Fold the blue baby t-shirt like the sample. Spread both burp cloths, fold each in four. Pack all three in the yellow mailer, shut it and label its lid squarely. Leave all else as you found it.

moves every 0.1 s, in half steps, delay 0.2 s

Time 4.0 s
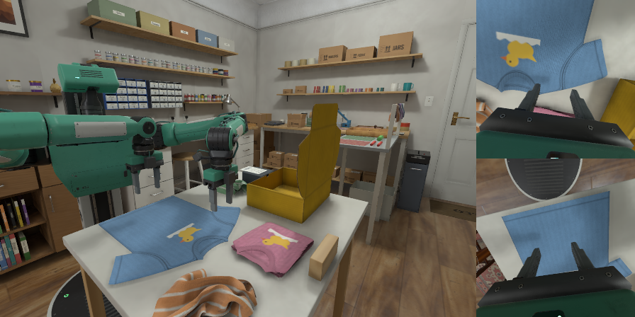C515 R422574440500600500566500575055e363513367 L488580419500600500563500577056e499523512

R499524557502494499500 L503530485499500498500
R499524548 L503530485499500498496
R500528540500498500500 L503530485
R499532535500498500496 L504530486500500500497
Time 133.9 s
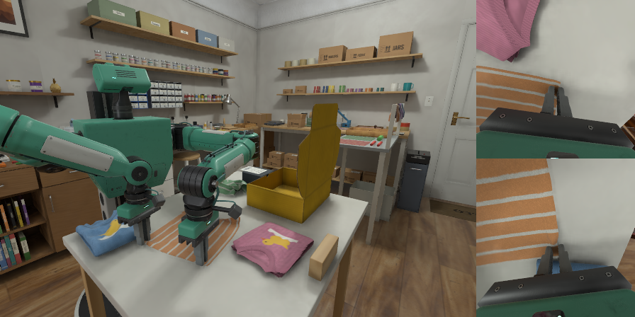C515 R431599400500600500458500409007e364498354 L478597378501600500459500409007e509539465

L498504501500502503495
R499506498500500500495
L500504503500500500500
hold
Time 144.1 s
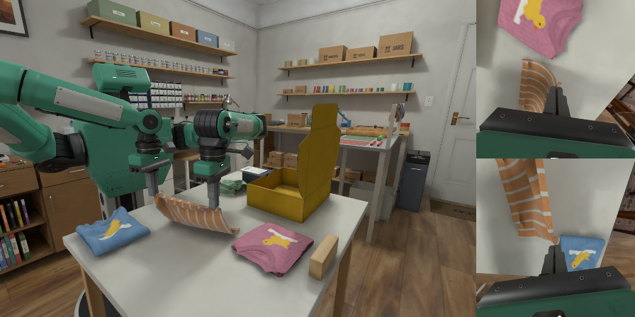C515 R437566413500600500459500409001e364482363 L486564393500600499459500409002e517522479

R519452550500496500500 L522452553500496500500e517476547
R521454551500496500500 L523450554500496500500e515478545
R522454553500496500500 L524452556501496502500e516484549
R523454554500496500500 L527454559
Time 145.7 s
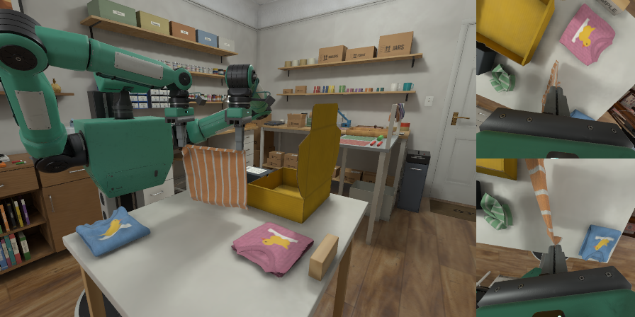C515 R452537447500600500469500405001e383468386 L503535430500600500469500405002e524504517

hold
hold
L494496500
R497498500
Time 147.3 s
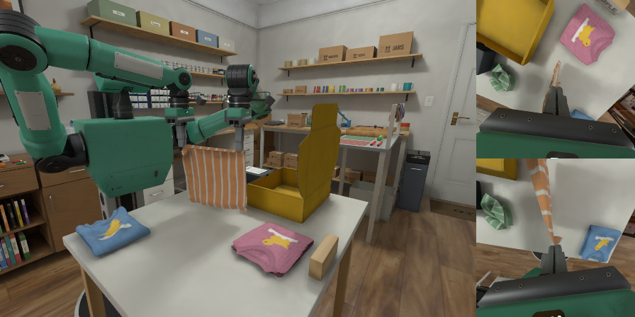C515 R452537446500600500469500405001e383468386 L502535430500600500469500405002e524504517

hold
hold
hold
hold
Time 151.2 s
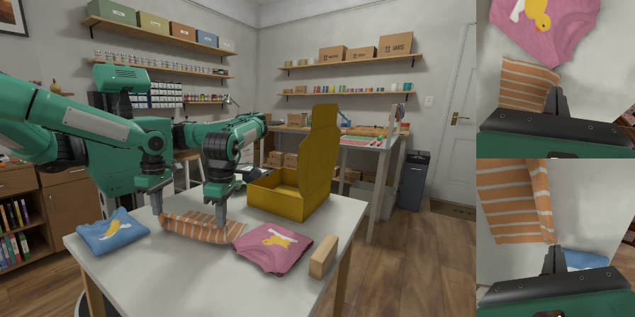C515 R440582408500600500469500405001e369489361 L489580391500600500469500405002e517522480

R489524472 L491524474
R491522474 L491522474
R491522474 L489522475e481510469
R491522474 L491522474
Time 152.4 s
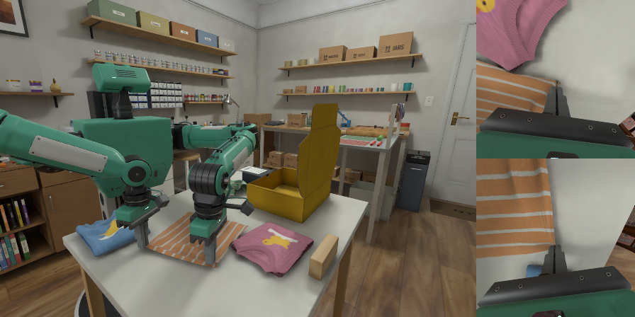C515 R434596392500600500469500405001e361499353 L484594375500600500469500405002e507531465

hold
hold
hold
hold
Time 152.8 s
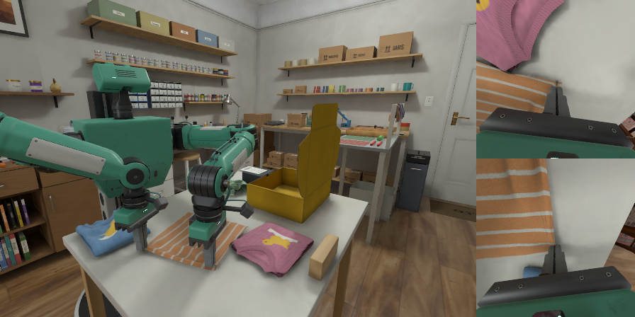C515 R434597390500600500469500405001e360500353 L484595374500600500469500405002e507532464

L503498503
hold
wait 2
R494500500 L496498498
R490500498 L490500495
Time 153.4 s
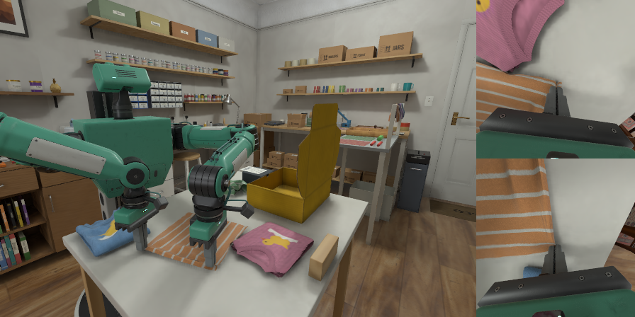C515 R434597391500600500469500405001e360500353 L484595374500600500469500405002e507532464

R489500496 L485500492
R488498495 L486498491
R489500496 L489498491
R492500499 L490500495
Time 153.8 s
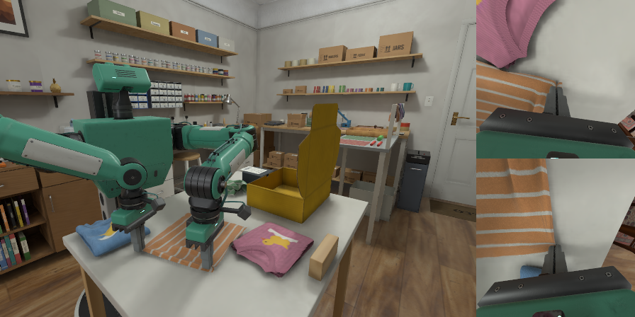C515 R433598390500600500469500405001e359500352 L482596373500600500469500405002e506532462

R496502501 L494504500
R498504501 L498504501
R500506503 L500506503
R500504503e507500502 L500504503
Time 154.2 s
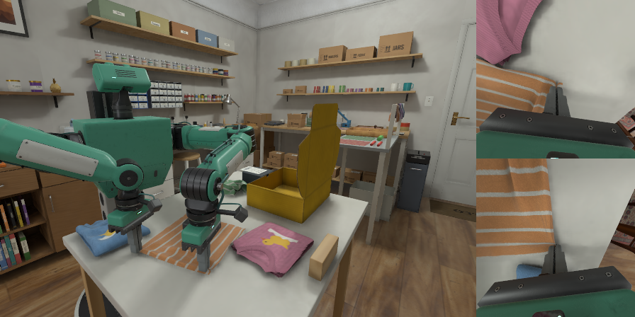C515 R431598389500600500469500405001e357500352 L480596371500600500469500405002e504533461

R498502501e504498502 L500502503
hold
hold
R500502500500500500510 L500502500500500500510
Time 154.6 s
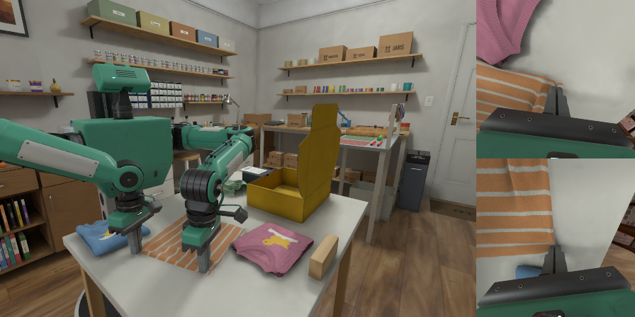C515 R431599389500600500469500405001e357500352 L480597371500600500469500405002e504533461

R499502498500500500509 L499502498
R497502497 L499502496
R497502497500500500505 L499502496500500500506
R497502497 L498502494
R497502497498500501509 L496502495500500500507
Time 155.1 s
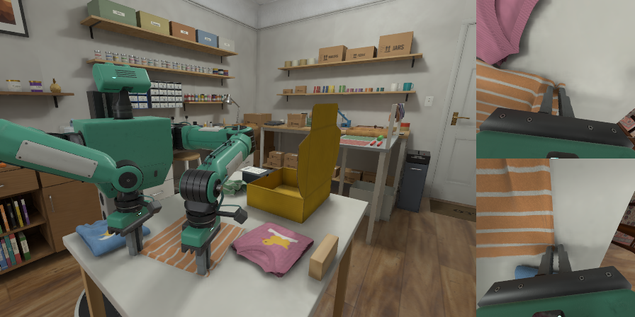C515 R431599389500600500469500405010e357500352 L480597370500600500469500405012e504533460

R497502497 L497502497
R497502497500500500505 L497502497500500500506
R497502497 L498502494e491498492
R497502497
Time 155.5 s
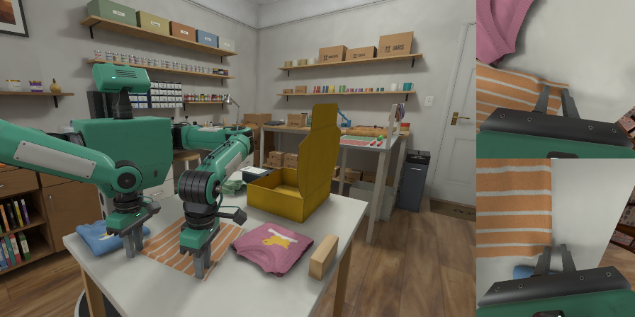C515 R430599388500600500469500405021e356500352 L480597369500600500469500405024e502534459

L499502498
R500498500 L500500500
R498486501 L500488503
R500474503 L500474503
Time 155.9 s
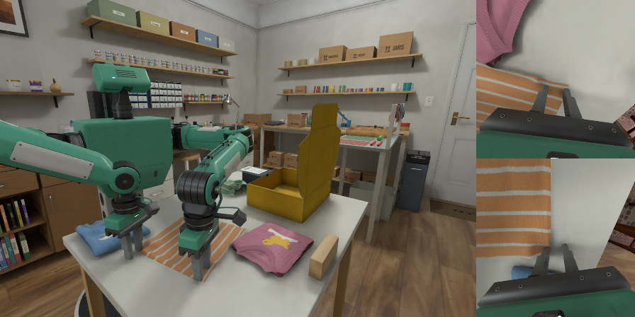C515 R430599387500600501469501405026e355501351 L479597368500600500469500405030e501533458

R500464506 L500464503
R500462506 L500462506
R500464506 L501464504
R501464504 L501464504
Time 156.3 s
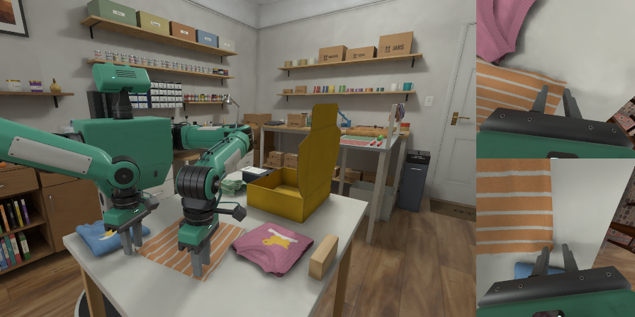C515 R430596387500600500469500405026e354499352 L479594368500600500469500405030e501531458

R501464504 L500464503
R500466503e492482507 L501468504
R500478503 L501480504
hold
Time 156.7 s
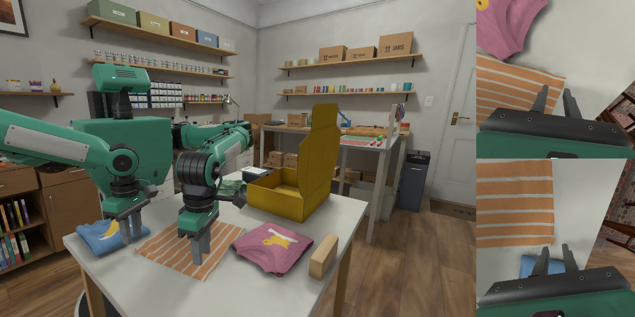C515 R430587387500600500469500405026e351496353 L480586368500600500469500405030e502528459

L498498501
L498498501
B500501501
B495507503
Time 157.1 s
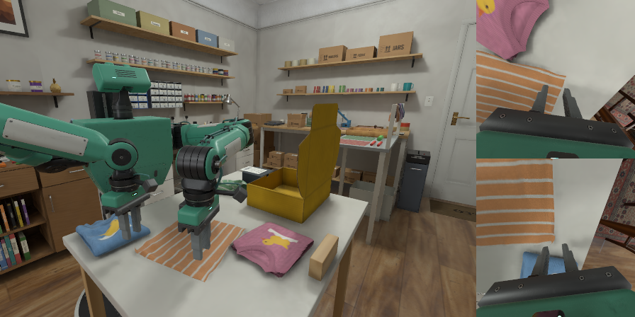C515 R430585387500600500469500405026e351494354 L480583368500600500469500405030e502526459

B487517509
B478529515
B470539520
B465545522
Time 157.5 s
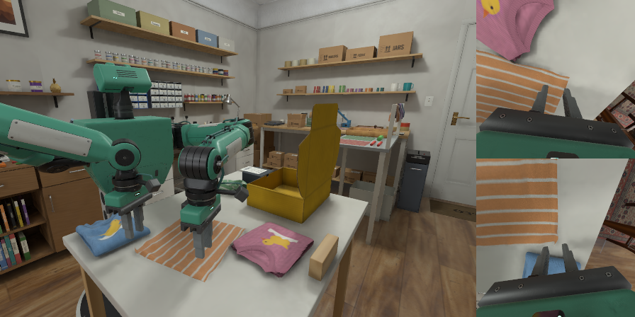C515 R432585391500600501470501405026e353494357 L481584372500600501470501405030e503526464

B463547523
B466544522
L497502497500500500500 B470539520
B477530515
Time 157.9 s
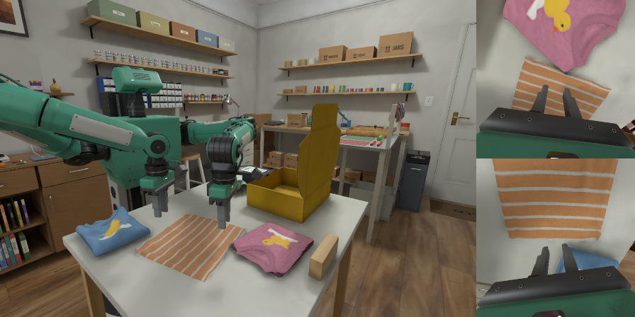C515 R442584419500600500476500403026e365494379 L492583403500600500476500403030e508526495

B486518510
hold
hold
hold
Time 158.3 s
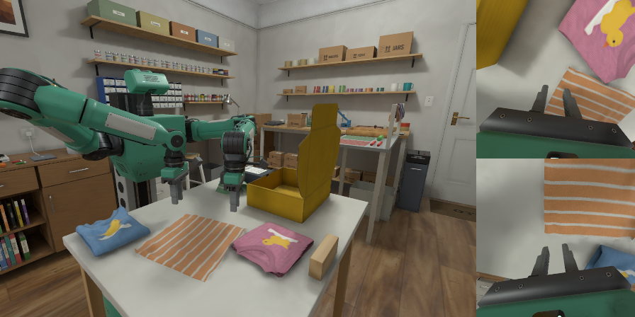C515 R448584438500600500480500402026e373494395 L499583425500600499481499402030e510527517

L498496504
hold
R500496506
hold
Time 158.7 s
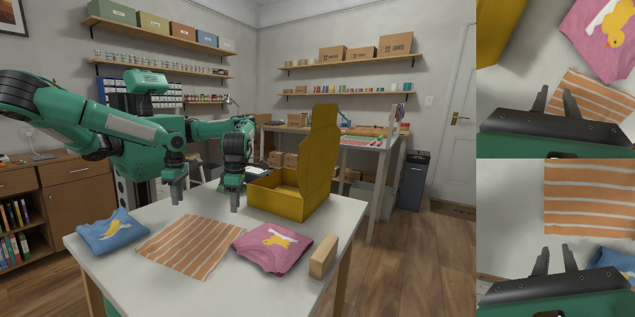C515 R448585437500600500480500402026e373494395 L499584424500600500481500402030e510526517

hold
hold
hold
R502494511500490500500 L499488514500490500503
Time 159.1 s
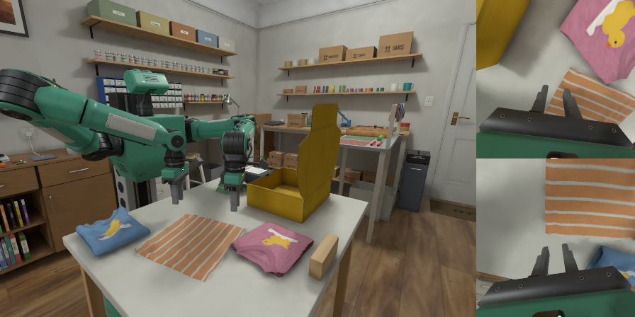C515 R448585438500600500480500402026e373494395 L499583425500600500481500402030e510526518

R504490520500480500500 L498478525500480500504
R504486529500474500500 L498468534500474500500
R503484531498474501503 L497464540500474500500
R506482534498476501500 L496462544500476500500
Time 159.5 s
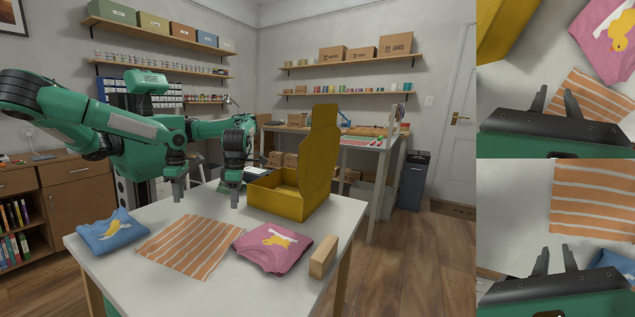C515 R448583440500600500490500401026e374494395 L499581428500600500490500401034e511525520

R507484536500476500500 L497460545500476500504
R510484539500474500500 L497462548500474500500e517474538
R512486538500474500500 L497468548501474502500e516478537
R514488538500476500500 L498474549501476502500e516480539
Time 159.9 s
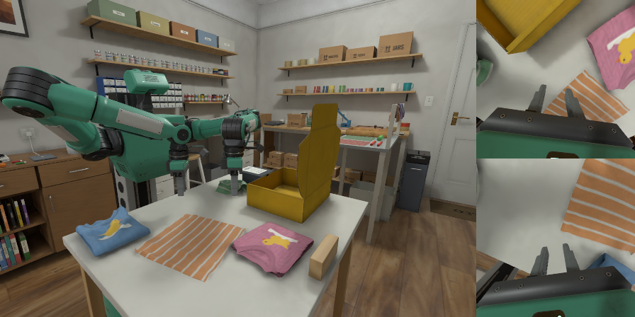C515 R450580447500600500508500400029e378493397 L498573437500600500509499400038e515520527

R516494537500476500500 L501482552501476502500e518490542
R519496537503474495500 L503490556498474504500e524500548
R523498538505472490500 L506498559497472505503e527504559
R527498543508472488500 L508500564495472507500e528504569
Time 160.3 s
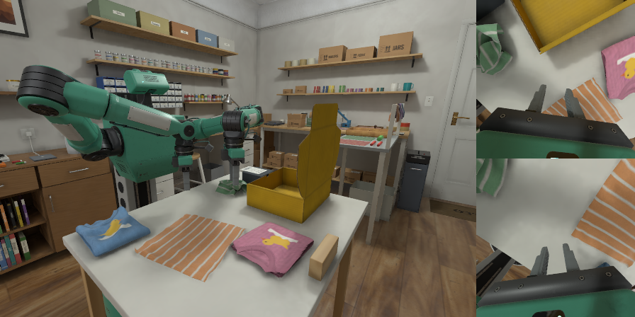C515 R453578454500600500527500404029e384492399 L498568447500600500527500404038e519516536

R528500547508472488500 L509498572497472508500e527506577
R531500548508472488500 L513498576495472510500e525510581
R532500549506472489500 L514498578495472510500e522510587
R532502549508472488500 L514500578497472508500
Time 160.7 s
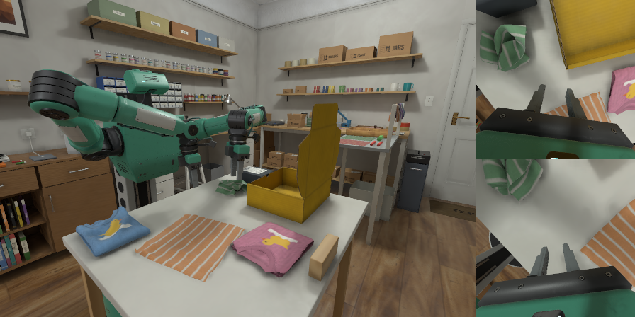C515 R459578463508599506546502411029e389494400 L500568461495600495546498411041e525516551

R534502548508472488500e532518507 L515500572495472507500
R531500545508472488500e532518507 L514500565495472507500
R530500543508472488500e530522503 L513500560497472508500
R524502537509472489500e524528500 L512502550497472508500
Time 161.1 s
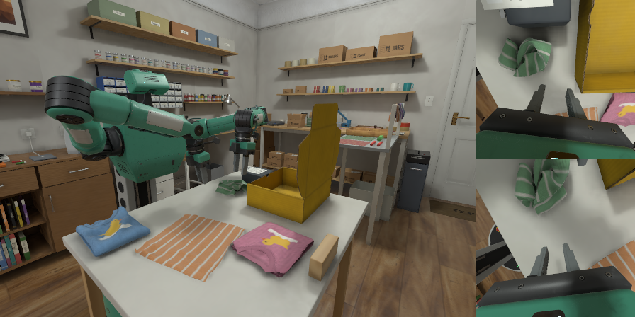C515 R466579473514598514564502423029e396497402 L504569476491599490564498423041e529518570

R523504533508474491500 L511504540497474508500
R521506527505484493500 L509510529497484505500
R517510525 L508516522
R516514521 L506526516
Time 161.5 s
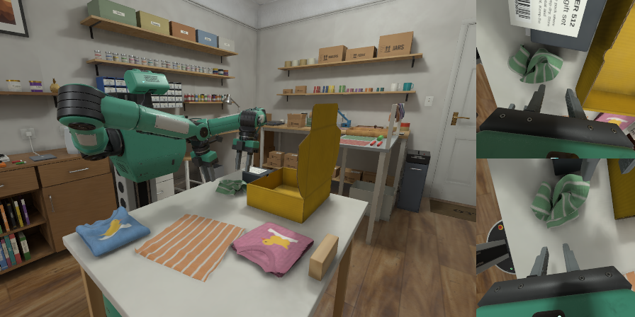C515 R472580481518596522577500436029e401502402 L507570486488598484578500437041e530520585

R514518519 L505530515
R512518516 L502530511
R506512513 L502524509
R502506506 L500512506
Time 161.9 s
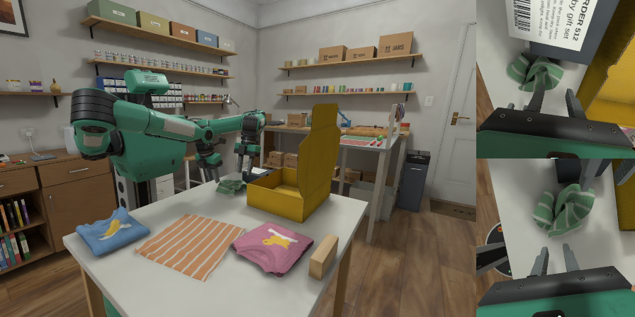C515 R476583485518596523578500437029e407504405 L508576490487598484578500438041e530524590

hold
R497498500 L497498500
hold
hold
hold
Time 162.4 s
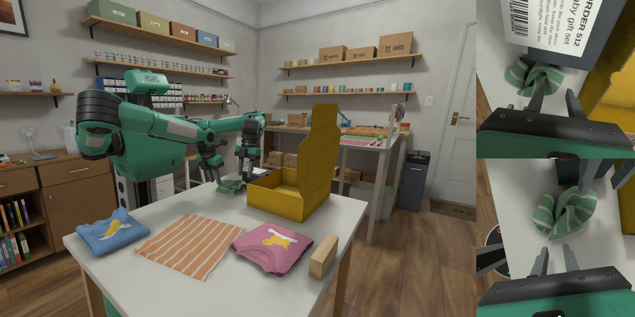C515 R476584487518596523578500437029e409505406 L509578491487598484578500438041e530526591

R496498498 L496498498
L495498497
R496498498
hold
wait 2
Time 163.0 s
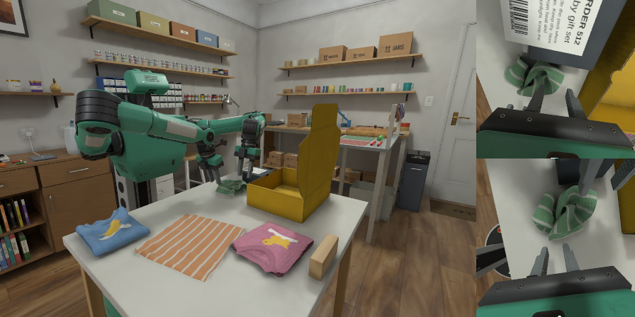C515 R476584486518596523578500437029e409505406 L509578490487598484578500438041e530526591

R498500501498498501500 L497498500504484499500
R500502503 L497500500506470498500e499488490
R501502504496500501500 L497500500507464499500
R500502506496500501500 L497500500507464499500
R501502507497500503500 L497500500509464498500
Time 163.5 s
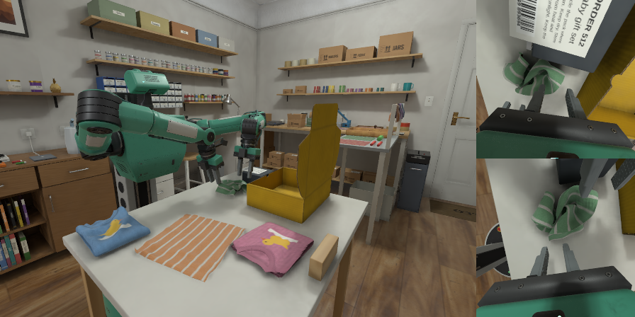C515 R476585487517596522578500438029e410505407 L509578490490598485584501446041e530524590

R502502506497500503500 L497502500509464498500
R502504506497500503500 L497502500507464499500e498486486
R501504507497500503500 L497502500507464499500
R501504507497500503500 L496500501507464499500
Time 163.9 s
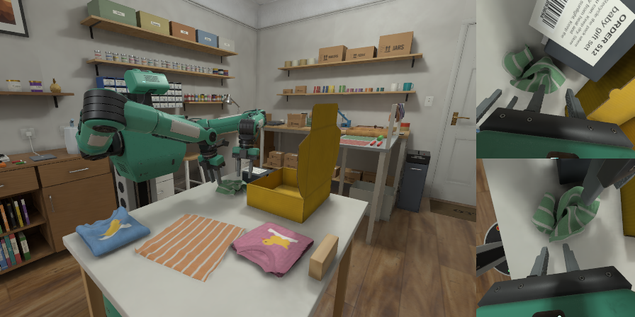C515 R477586488516597520578500438029e412504409 L508579490494599488596502471041e530522588

R501504504496500501500 L496502501507464499503
R501508504 L497504500506464498500
R501510504 L497504500509464498500
R501514504 L497502500507466499500
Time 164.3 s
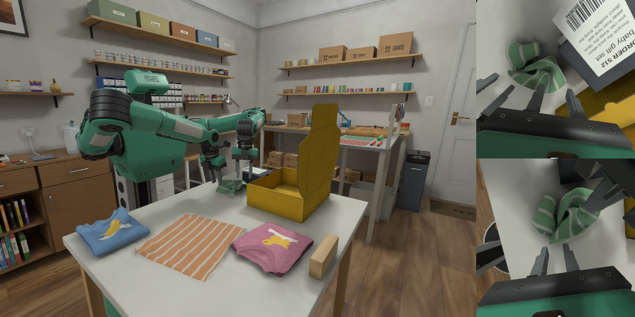C515 R478587489514597517578500438029e415504411 L508580491497600492600503497044e530520585

R501516504 L497504500507466499500
R501520504 L497506500507464499500e498488483
R501522504 L497506500507466499500
R500522503 L497510500504478499500
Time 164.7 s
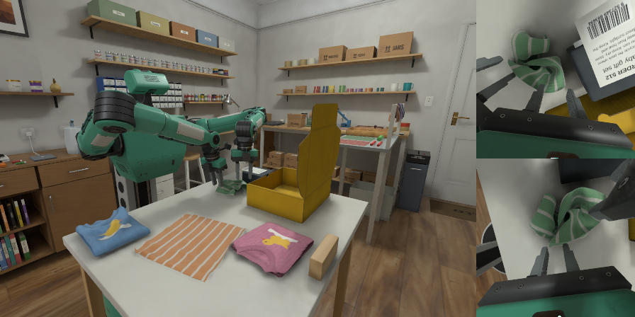C515 R479590490514598517578500438029e417505412 L508581490499600497597501523044e530519582

R500522503 L497518500
R501520502 L497528500
R501518502 L497532500
R500514503 L497528503
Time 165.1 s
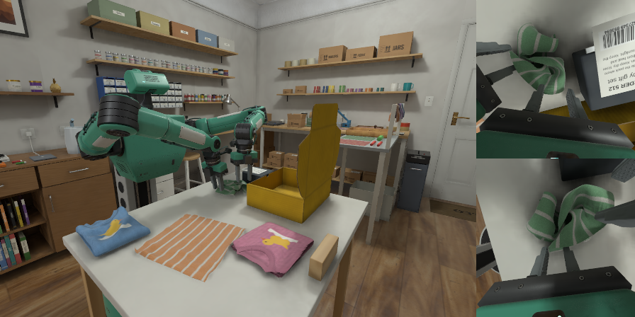C515 R479595491514598517578500438029e419508413 L508584490500600500592500539044e529518580

R498510501e505504503 L497522503
R498504501e504500505 L497512500
hold
R497502500
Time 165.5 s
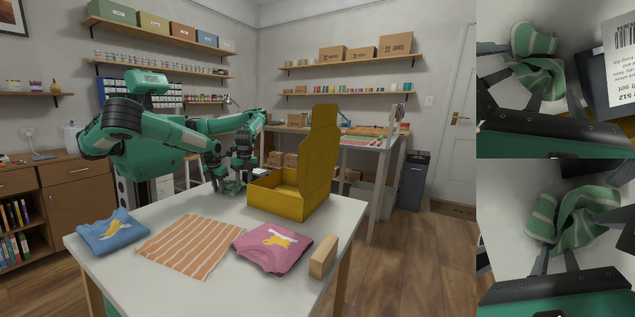C515 R480598491514598517578500438029e420509414 L508590491500600500592500539044e530521580

hold
hold
L497498500500500500490
hold
hold
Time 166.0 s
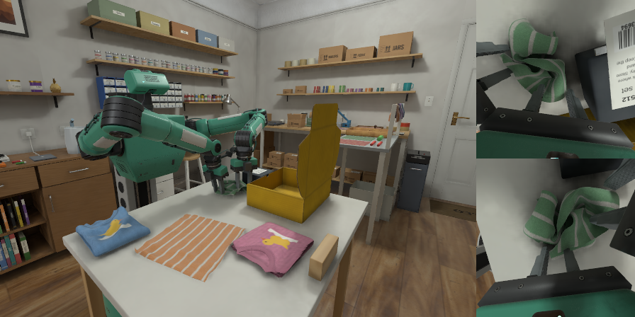C515 R480598491514598517578499438029e420509414 L508591490500600500592500539044e530521579

hold
L498498501502500499490
L498498501502500499490
hold
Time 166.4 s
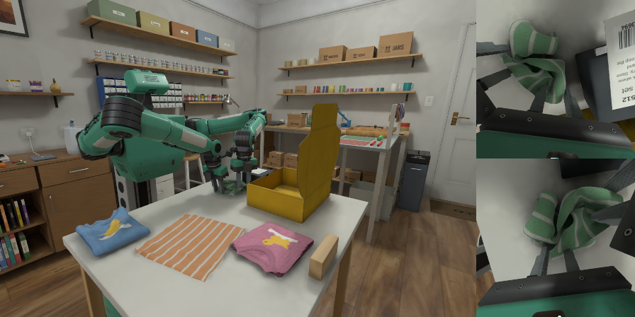C515 R480598491514598517578499438029e420509414 L508591490500600500592500539025e530522579

hold
L497498500500500500492
R493502495
R491502492 L499498498500500500492
R486502491
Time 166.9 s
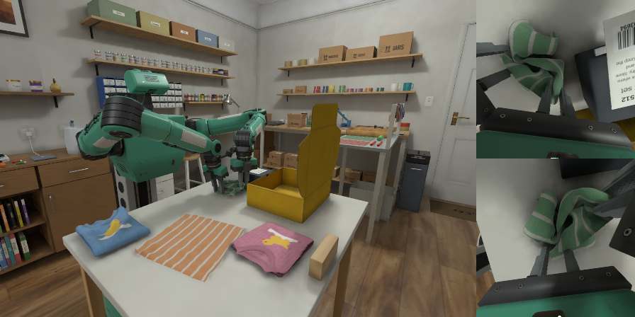C515 R480598491514598517578499438029e420509414 L508591491500600500592500539016e530521579

R486502491 L497498500499500498495
R488502489
R488502489 L497498500500500500500
R488502489
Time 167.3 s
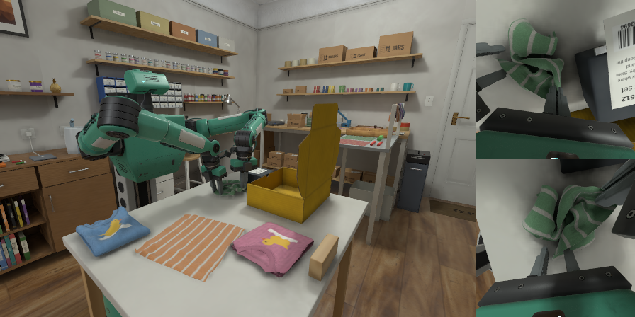C515 R478598490514598517578499438029e418508412 L508591490500600500592500539002e530521579

R488502489
R488502489
R488502492
hold
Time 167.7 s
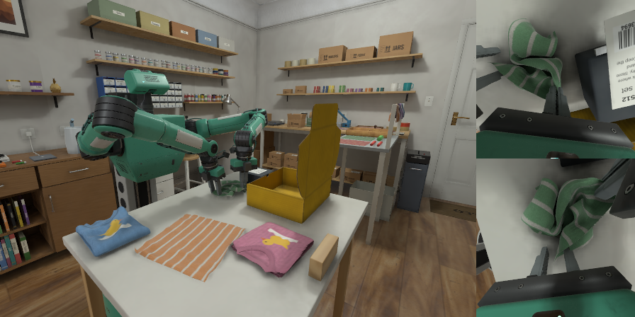C515 R476598488514597517578499438029e416508410 L508591490500600500592500539002e530521579

hold
hold
R496502498501500502494
hold
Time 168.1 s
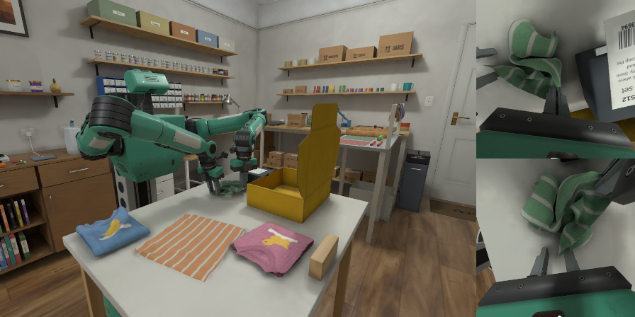C515 R475598487514597517578499438029e415508410 L508591490500600500592500539002e530521579

hold
hold
R497502500498500501492
hold
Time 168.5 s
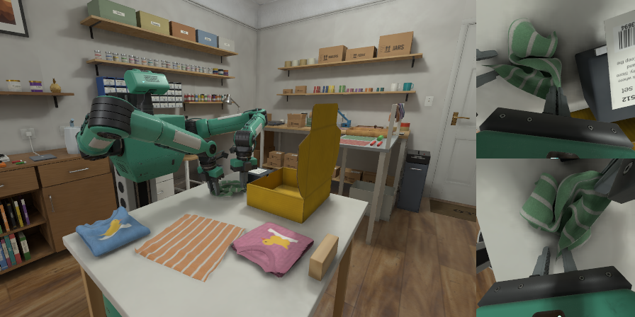C515 R475598486514597517578500438023e415509409 L508591490500600500592500539002e530521579

hold
R496502501500500500494
hold
R496502501500500500497
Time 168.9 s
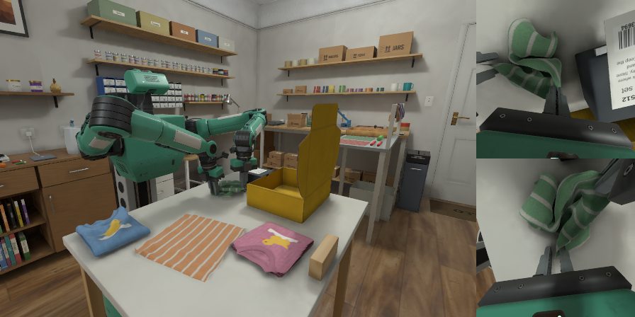C515 R475598486514598517578500438015e415508410 L508591490500600500592500539002e530521579

hold
R496502501500500500507
hold
hold
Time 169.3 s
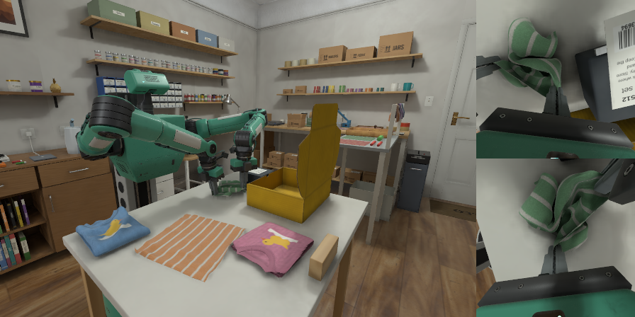C515 R475598486514598517578499437002e415508410 L508591490500600500592500539002e530521579

R497502500501500502495
hold
hold
hold
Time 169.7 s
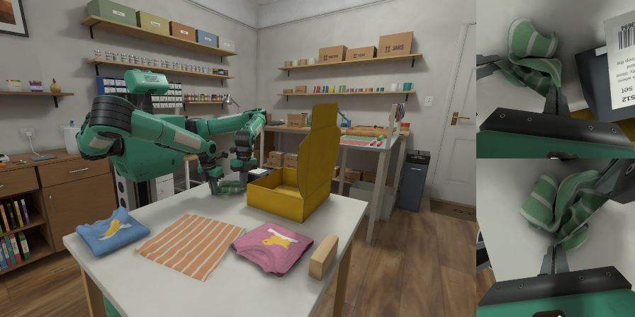C515 R475598486514598517578500437002e415508410 L508591490500600500592500539002e530521579

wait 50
R496484495 L497482500500496500500
R492466491 L496466501500492500500
R490448485 L491452502500490500500
R488438484 L489444502500490500500e494472502
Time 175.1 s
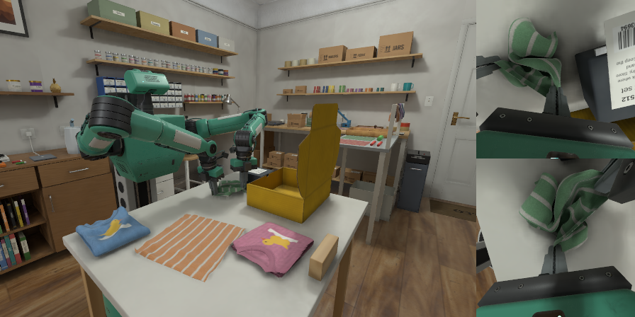C515 R475597486513598517578500437002e415508409 L508590490500600500592500540002e530521579

R489434481 L490440501500490500500e493468501
R489432481 L490440501500490500500
R489430478e464472489 L491440502502488499500
R489432478e464472492 L490440504502488499500
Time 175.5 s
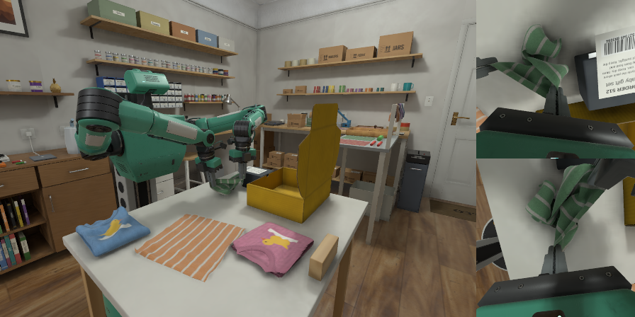C515 R474585483514598517578500437002e408503407 L506579491500600500589500546002e529515581

R490432477498500501500 L488438505500488500500
R489430475497500503500 L488438505500486500500
R488428474495500504500 L487436506502484499500
R488424471495500504500 L485434507502484499500e487464501
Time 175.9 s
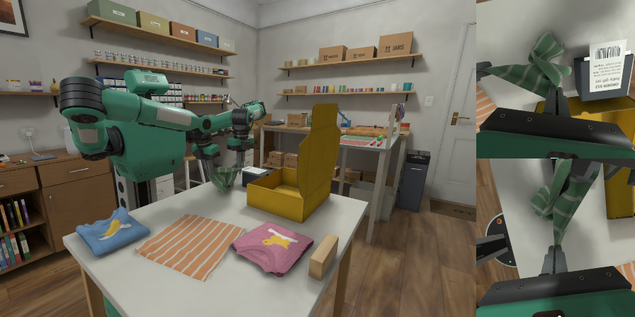C515 R472571478513598517578500437002e401497405 L504566491500600500585500553002e527510582

R488422468495500504500 L484432509500482497500
R487422466495500504500 L485432510500482497500
R487426466495500504500e474474504 L486436512502482499500
R488430468494500505500 L488440510503482497500
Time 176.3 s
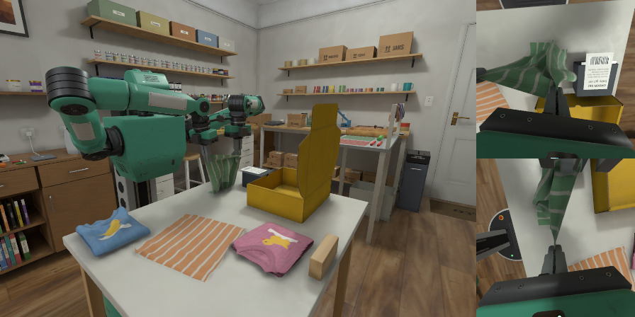C515 R471555472512598514578500437002e394491404 L500553493499600499578501562002e525503583

R487434469494500505500 L491444514503482497500
R487442469494500505500 L492452512503482497500
R488450474494500505500 L495460512503482497500
R489464478494500505500 L496470511505484496500e487476501
